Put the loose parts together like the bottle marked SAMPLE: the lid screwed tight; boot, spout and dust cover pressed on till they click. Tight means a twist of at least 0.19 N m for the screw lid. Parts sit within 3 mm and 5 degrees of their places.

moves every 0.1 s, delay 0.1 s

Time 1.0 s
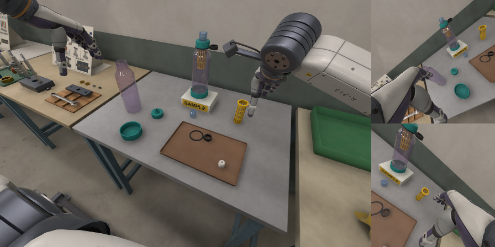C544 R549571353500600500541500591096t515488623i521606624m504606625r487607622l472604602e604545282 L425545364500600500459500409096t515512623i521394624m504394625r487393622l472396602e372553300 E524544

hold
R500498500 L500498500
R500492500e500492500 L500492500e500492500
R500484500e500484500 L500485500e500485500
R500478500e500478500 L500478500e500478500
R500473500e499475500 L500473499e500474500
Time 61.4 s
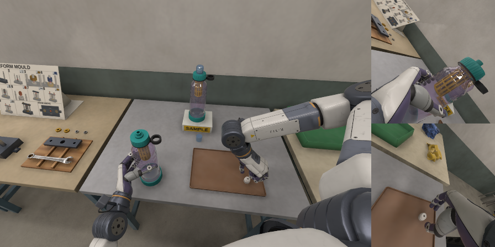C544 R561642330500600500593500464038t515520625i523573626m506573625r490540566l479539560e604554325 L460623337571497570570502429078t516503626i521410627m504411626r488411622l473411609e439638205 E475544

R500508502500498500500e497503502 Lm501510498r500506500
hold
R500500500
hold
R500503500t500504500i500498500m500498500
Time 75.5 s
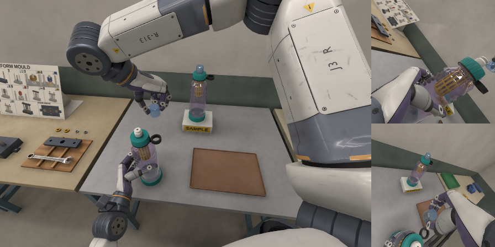C544 R470573346500600500581499558027t515525624i524567625m506566625r490543556l478541551e525501327 L460623337571497570570502429078t516503626i521410627m504411626r487411622l473411609e439638205 E475544

R475510477500494500500
R488514489
R496511497499498500500
hold
hold
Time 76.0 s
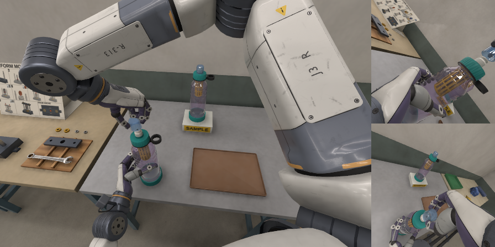C544 R460577337501600500577499564027t515525624i524567625m506566625r490543556l478541551e518503325 L460623337571497570570502429078t516503626i521410627m504411626r487411622l473411609e439638205 E475544

Li500509501l499502501
R500501501500500501500
R501503501
R503507501500500502500
R502510501
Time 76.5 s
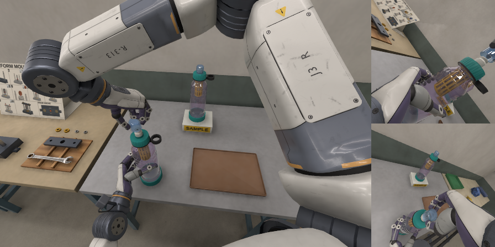C544 R461578337499600500577500564027t515525624i524567625m506566625r490543556l478541551e519503326 L460623337571497570570502429078t516503626i521410627m504410626r487410622l472411609e439638205 E475544

R501512501
R500512501
R499511500
R499509500i498494498
R500507501
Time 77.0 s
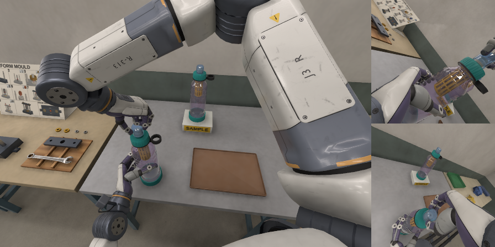C544 R461584337499600500577501564027t515525624i524567625m506566625r490543556l478541551e518506327 L460623337571497570570502429078t516503626i521410627m504410626r487410622l472411609e439638205 E475544

R500507501
R500506501
R500504500
hold
hold
hold
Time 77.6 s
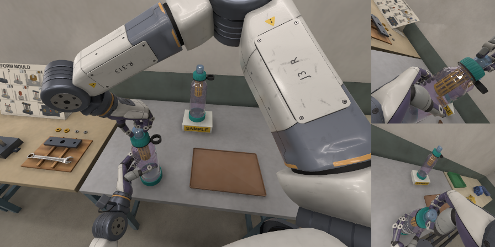C544 R461586337499600500577501564027t515525624i523567625m506566625r490543556l478541551e518507328 L460623337571497570570502429078t516503626i521410627m504410626r487410622l472411609e439638205 E475544

R499500501
R500498501
hold
R500499500
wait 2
Rt501510498i500495499m500495498 L500499500500500500500t496481502i500508501m500508500r501505500l500501500
Rt500503500i500498500m500498500 L499497501501500500500t499494501i500503500m500503500r500502500
R500500500t500499500i500501500m500501500 L500497501t500501500i500499500m500499500r500499500l500499500
